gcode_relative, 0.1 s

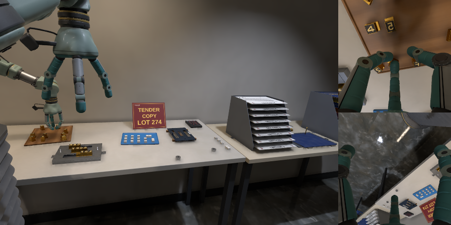R 421 -166 411, 0 0 -100, 0 100 0, 142, tips 0 -82 147, 71 41 147, -71 41 147. L 282 581 71, -1 2 -100, -26 96 2, 22, tips 0 34 147, 10 -6 147, -10 -6 147. Base. Camera 415 -653 519, 42 86 -29, 90 -43 6

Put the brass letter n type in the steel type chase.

T2 G91 G1 X-12.9 Y23.7 Z-0.1 A0.0 B0.2 C2.4 S21.7
